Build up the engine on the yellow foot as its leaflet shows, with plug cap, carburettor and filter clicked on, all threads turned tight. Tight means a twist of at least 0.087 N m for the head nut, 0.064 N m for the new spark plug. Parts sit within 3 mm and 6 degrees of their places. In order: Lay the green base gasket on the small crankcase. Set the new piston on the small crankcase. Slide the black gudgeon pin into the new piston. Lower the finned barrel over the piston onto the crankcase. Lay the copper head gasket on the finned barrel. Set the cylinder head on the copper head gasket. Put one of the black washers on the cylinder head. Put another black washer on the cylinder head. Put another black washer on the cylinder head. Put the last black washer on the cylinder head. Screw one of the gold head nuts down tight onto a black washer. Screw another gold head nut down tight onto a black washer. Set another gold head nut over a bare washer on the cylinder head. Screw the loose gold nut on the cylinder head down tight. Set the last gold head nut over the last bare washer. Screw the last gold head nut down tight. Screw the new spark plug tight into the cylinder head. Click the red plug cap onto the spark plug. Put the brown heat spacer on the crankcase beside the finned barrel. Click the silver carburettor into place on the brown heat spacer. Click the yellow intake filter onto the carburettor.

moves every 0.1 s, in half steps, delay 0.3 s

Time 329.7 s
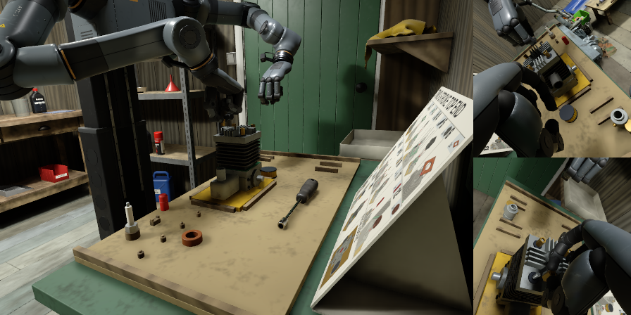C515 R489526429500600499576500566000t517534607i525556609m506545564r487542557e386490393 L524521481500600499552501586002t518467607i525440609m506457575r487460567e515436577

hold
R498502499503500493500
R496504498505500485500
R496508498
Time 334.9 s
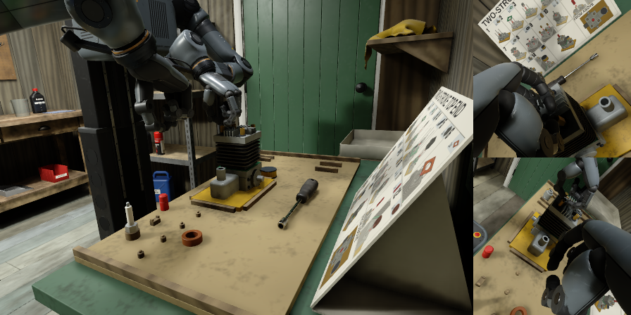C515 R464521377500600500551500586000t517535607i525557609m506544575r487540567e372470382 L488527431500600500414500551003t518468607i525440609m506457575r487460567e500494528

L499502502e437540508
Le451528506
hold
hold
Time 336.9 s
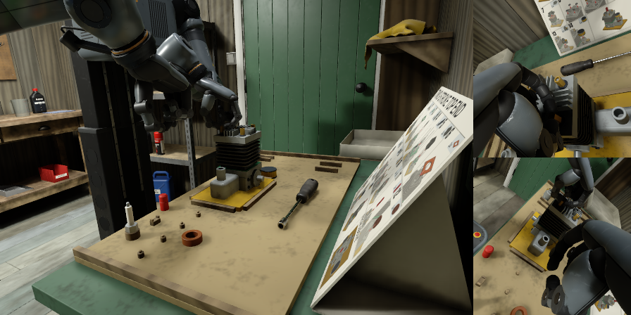C515 R464521377500600500551500586000t517535607i525557609m506544575r487540567e372470382 L488530432501600499400501504000t517466607i525444609m506456574r487460565e473507520

L503500497499620502500m500500497r500500497e593458585
L502500496500620500500m500500497r500500497
L502500496500620500500
L502500496499620502500m500500497r500499498
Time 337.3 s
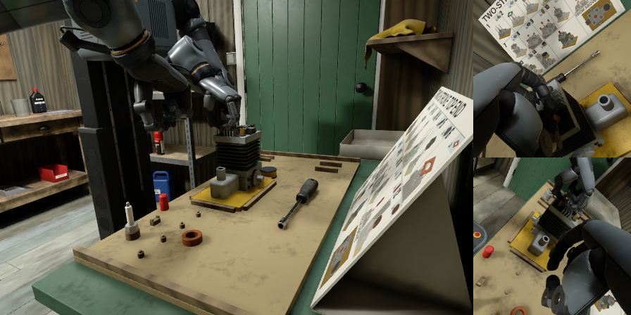C515 R464521377500600500551500586000t517535607i525557609m506544575r487540567e372470382 L488530431501600499418501557000t517465607i525444608m506456570r487460561e486504532

L499500497499618502500
L499498497501614503500
L501498498501610503500m500499498r500499499
L499498497499610502500
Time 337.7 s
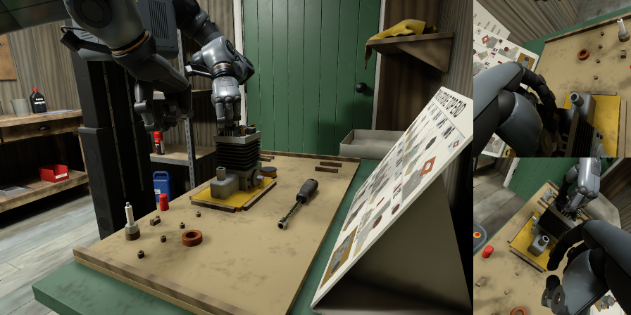C515 R464521377500600500551500586000t517535607i525557609m506544575r487540567e372470382 L488530430501600500494500600000t517465607i525444608m506456566r487459558e506489543

L499498497499610502500
L498498499501612503500
L496498498501616503500r500499499
L496498500500620500500t501497499i500504498
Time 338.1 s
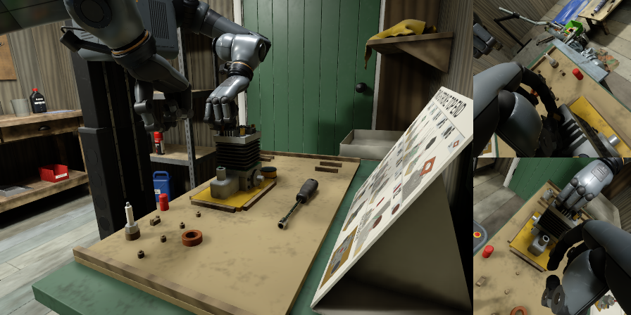C515 R464521377500600499551500586000t517535607i525557609m506544575r487540567e372470382 L488530430501600500569500572000t517465607i525443609m506455563r487458557e519471533

L495498502500620500500t500501500i500500499r500501500
L497498501502560501500i500499500r500501501
L501498498502464501500t500502500i500498500
L505498502501402498500
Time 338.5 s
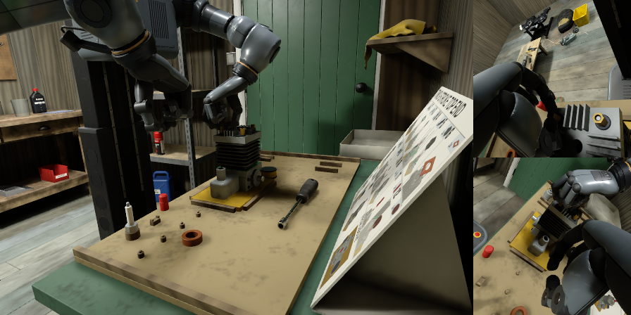C515 R464521377500600499551501586000t517535607i525557609m506544575r487540567e372470382 L487530430500600499599500485000t517465607i525443609m506455563r486457556e515466507

L508498506500382500500e528514607
L505498502499384502500
L503500499497390501500
L501500498498394499500
